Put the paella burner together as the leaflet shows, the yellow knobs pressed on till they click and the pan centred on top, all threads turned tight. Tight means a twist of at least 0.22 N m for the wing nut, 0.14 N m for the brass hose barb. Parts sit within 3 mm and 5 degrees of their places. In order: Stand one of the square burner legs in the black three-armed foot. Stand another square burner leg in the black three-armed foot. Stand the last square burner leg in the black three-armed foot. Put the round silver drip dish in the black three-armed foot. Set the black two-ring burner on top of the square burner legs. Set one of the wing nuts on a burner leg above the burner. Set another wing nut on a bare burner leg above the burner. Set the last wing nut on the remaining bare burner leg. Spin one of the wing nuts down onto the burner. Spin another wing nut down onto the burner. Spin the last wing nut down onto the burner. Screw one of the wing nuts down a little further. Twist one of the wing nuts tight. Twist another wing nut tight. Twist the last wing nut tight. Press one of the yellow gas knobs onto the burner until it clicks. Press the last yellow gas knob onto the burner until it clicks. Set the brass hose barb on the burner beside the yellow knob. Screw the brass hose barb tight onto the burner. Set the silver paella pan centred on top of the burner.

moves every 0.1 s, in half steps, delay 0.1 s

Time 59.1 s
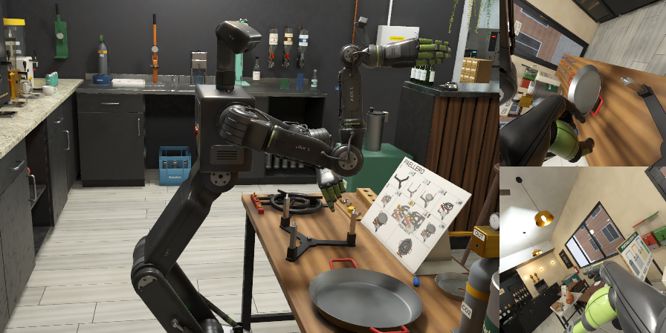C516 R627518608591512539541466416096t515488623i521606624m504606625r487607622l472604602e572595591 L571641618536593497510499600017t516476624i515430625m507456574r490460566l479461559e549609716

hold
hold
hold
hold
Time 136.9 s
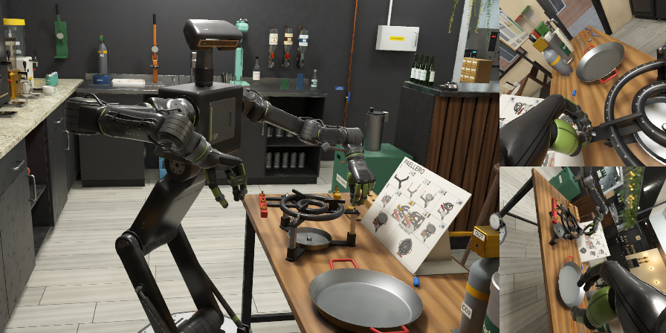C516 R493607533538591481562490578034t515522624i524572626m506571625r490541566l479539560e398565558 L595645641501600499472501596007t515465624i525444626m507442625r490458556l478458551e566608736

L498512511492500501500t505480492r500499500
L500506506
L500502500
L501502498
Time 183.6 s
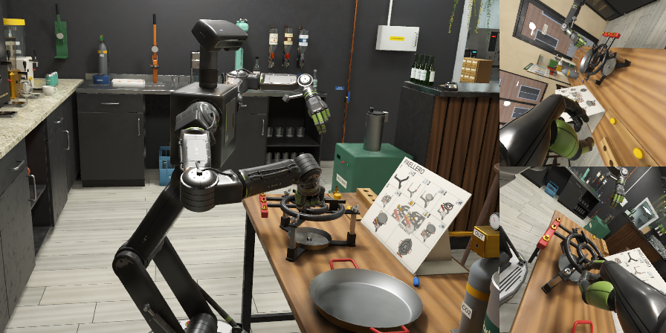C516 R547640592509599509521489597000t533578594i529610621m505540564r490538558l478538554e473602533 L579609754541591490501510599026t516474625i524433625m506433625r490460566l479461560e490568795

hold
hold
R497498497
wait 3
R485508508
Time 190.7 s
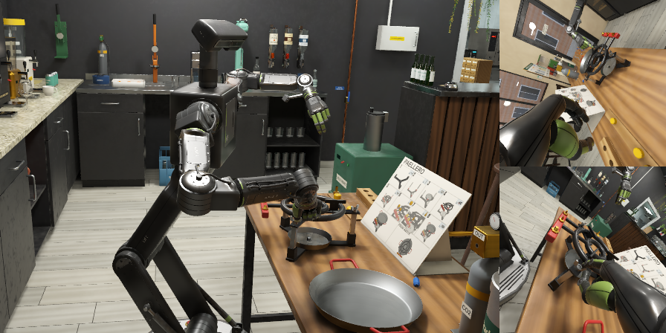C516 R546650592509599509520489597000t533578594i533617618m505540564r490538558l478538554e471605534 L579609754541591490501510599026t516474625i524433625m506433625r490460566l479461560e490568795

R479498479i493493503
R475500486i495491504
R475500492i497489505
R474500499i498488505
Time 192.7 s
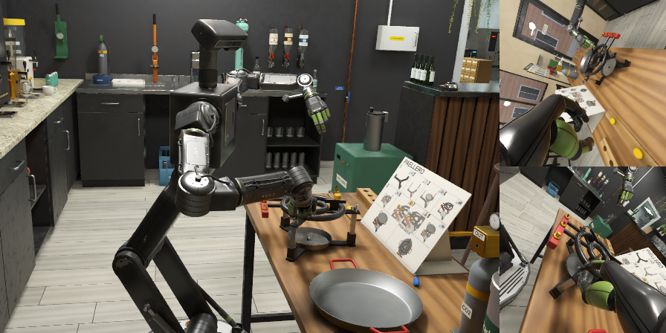C516 R544650597509599509521489597000t533578594i531609622m505540564r490538558l478538554e471606534 L579608754541591490501510599026t516474625i524433625m506433625r490460566l479461560e490568795

R515498476i496501499
R509498471i496500500
R502500467i496498501e491482492
R493500468i497497501
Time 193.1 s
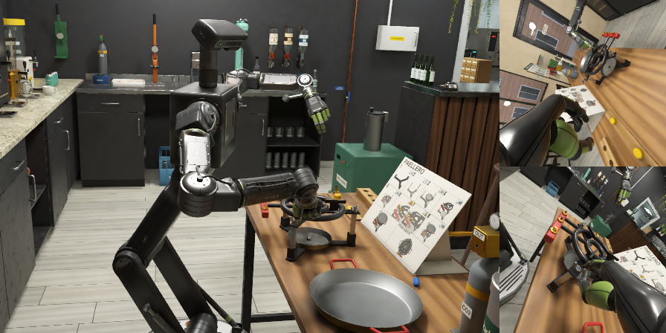C516 R546650592509599510521489597000t533578594i528616619m505540564r490538558l478538554e472605534 L579609754541591490501510599026t516474625i524433625m506433625r490460566l479461560e490568795

R485500474
R479500479i500495502
R472500486
R470500495i501495502
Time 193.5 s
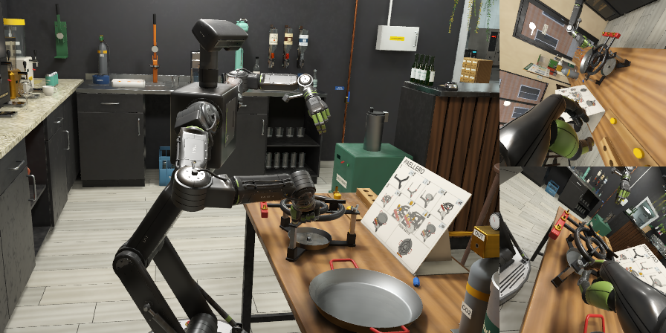C516 R544650588509599509522489597000t533578594i526614619m505540564r490538558l478538554e469602533 L579609754541591490501510599026t516474625i524433625m506433625r490460566l479461560e490568795

R470500504i501494502
R474498512i502494502
R480498517i502495502
R483500523i503498501
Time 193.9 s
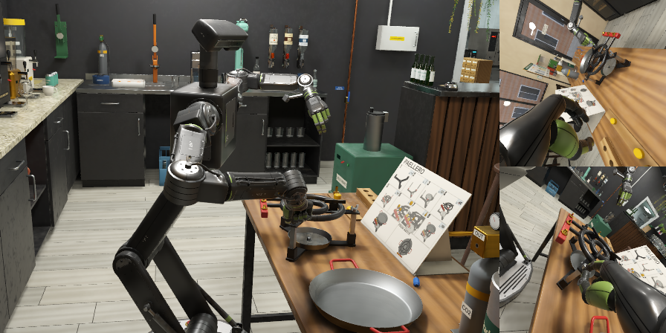C516 R538650590509599509522489597000t533578594i525606622m505540564r490538558l478538554e464597531 L579609754541591490501510599026t516474625i524433625m506433625r490460566l479461560e490568795

R492500525i503500500
R499500526i504503500
R508498525i504504499
R516498522i503503499
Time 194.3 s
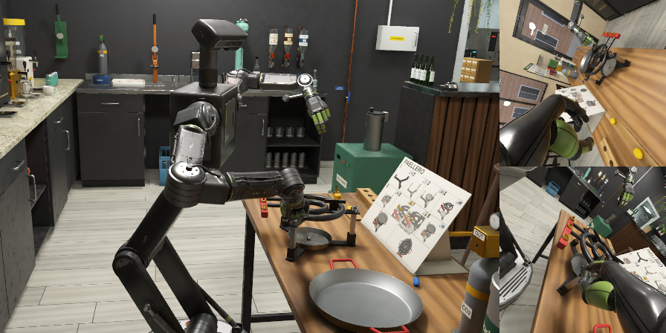C516 R538651595509599509521489597000t533578594i528604624m505540564r490538558l478538554e465599532 L579608754541591490501510599026t516474625i524433625m506433625r490460566l479461560e490568795

R522498514i502506498
R523496507i501508497
R513484500i500508497
R505472494
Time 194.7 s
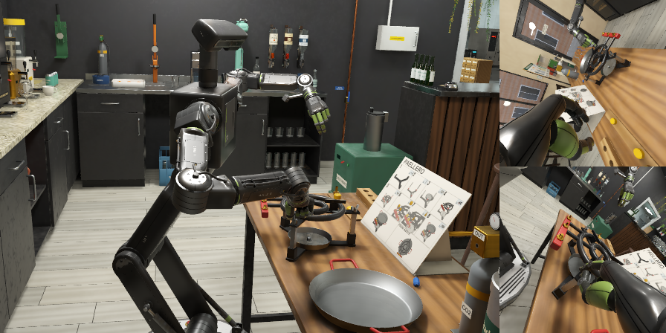C516 R541650597508599509521489597000t533578594i532608622m505540564r490538558l478538554e469604534 L579609754541591490501510599026t516474625i524433625m506433625r490460566l479461560e490568795

R512462484i499505498
R524458476i498503499
R525462474i497500500
R521470479i498498501
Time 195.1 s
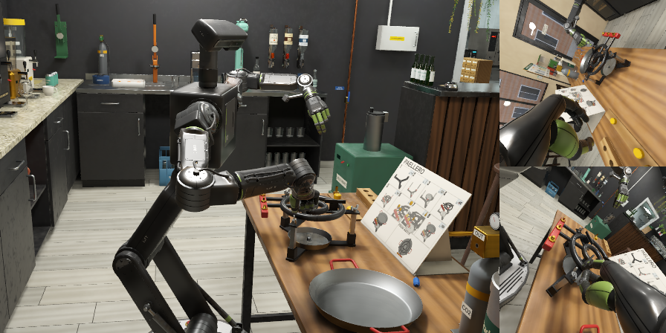C516 R545643594509599509521489597000t533578594i531612620m505540564r490538558l478538554e471602533 L579609754541591490501510599026t516474625i524433625m506433625r490460566l479461560e490568795

R510482488
hold
hold
hold
R496486520497500492500
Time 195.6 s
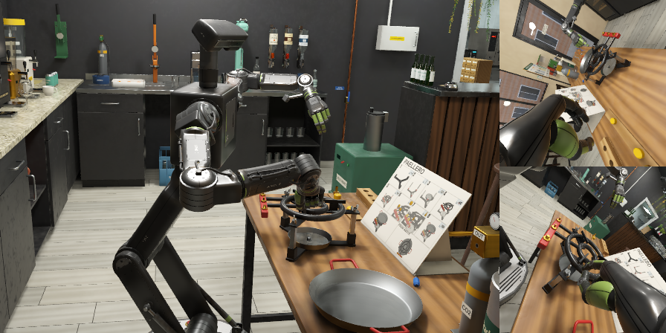C516 R547640592509599509521489597000t533578594i529610621m505540564r490538558l478538554e473602533 L579609754541591490501510599026t516474625i524433625m506433625r490460566l479461560e490568795

R495470546492502485500
R494454577487502478500
R492446604483502477500
R492452620482504482500
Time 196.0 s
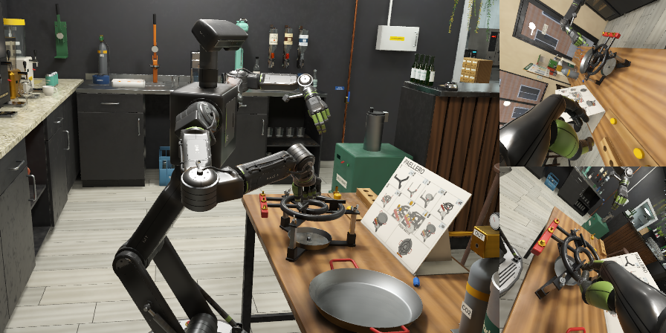C516 R546633604521598502521494598000t533578594i529610621m505540564r490538558l478538554e479604535 L579608754541591490501510599026t516474625i524433625m506433625r490460566l479461560e490568795

R494464629482504490500
R497480635479504503500
R499494633477506514500
R498512631474504517500
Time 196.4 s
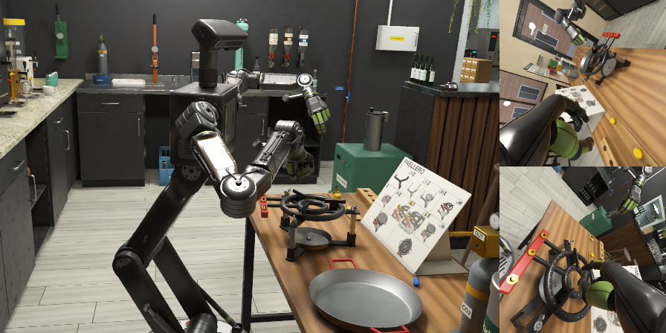C516 R546627627525596489523505597000t533578594i529610621m505540564r490538558l478538554e502610547 L579609754541591490501510599026t516474625i524433625m506433625r490460566l479461560e490568795

R497526619474502517500
R496528594480502514500
R495520561487502510500
R495510527493500505500
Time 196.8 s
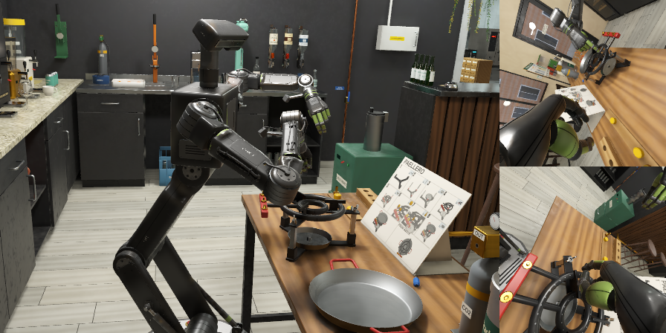C516 R546632652512595471524526593000t533578594i529610621m505540564r490538558l478538554e527611575 L579609754541591490501510599026t516474625i524433625m506433625r490460566l479461560e489568795

hold
hold
hold
R495518493
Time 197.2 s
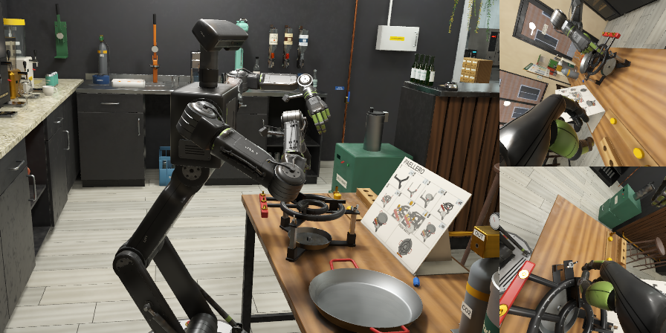C516 R545633655510594467524529593000t533578594i529610621m505540564r490538558l478538554e530611580 L579608754541591490501510599026t516474625i524433625m506433625r490460566l479461560e489568795

R491536489
R491542489
R491538492
R487524491502500501500
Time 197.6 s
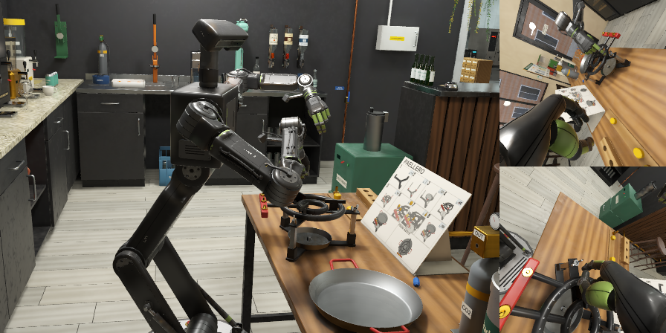C516 R544639654510594468524529593000t533578594i529610621m505540564r490538558l478538554e527614578 L579609754541591490501510599026t516474625i524433625m506433625r490460566l479461560e489568795

R481508489
R475498492
R473498498
R474500506
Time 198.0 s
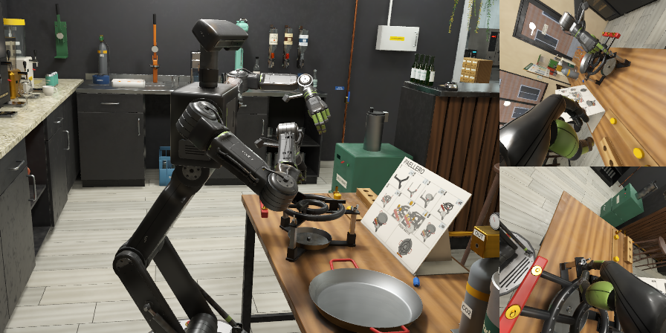C516 R541643653510594468524529593000t533578594i529610621m505540564r490538558l478538554e524616575 L579609754541591490501510599026t516474625i524433625m506433625r490460566l479461560e489568795

R475498513
R479498519
R485498524
R492498528
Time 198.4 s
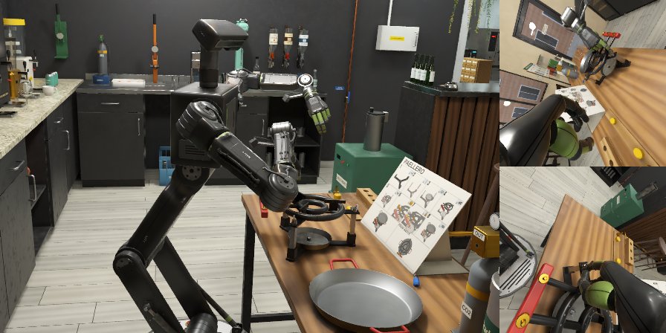C516 R537643655509594468524529593000t533578594i527608622m505540564r490538558l478538554e525617578 L579609754541591490501510599026t516474625i524433625m506433625r490460566l479461560e489568795

R501498527
R512498523i502505498
R518498518
R522498511i501506498
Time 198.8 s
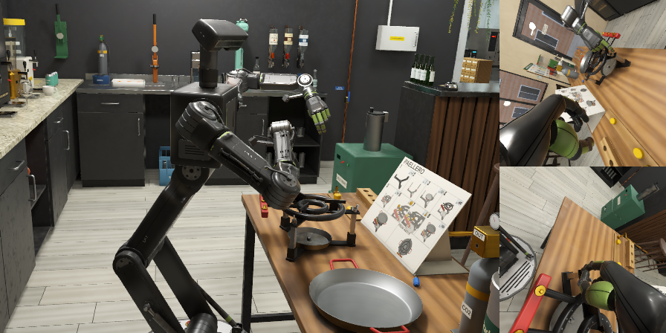C516 R538643661509594468524529593000t533578594i530607622m505540564r490538558l478538554e527617584 L579609754541591490501510599026t516474625i524433625m506433625r490460566l479461560e489568795

R526498504i500505498
R525498495i499505498
R523498488
R518498482i497502499
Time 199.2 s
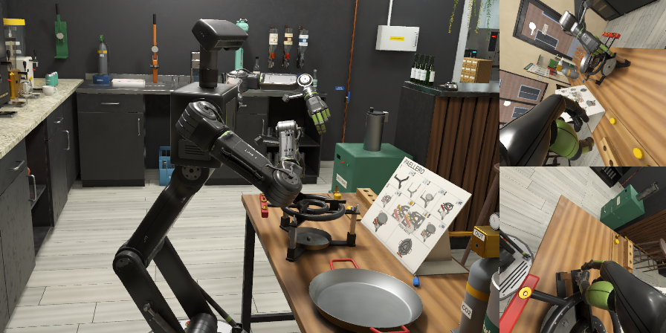C516 R542643662509594468523529593000t533578594i532611621m505540564r490538558l478538554e528616584 L579609754541591490501510599026t516474625i524433625m506433625r490460566l479461560e489568795

R514498475
R505498473i496499500
R498498472i496497502
R489500472i497495503
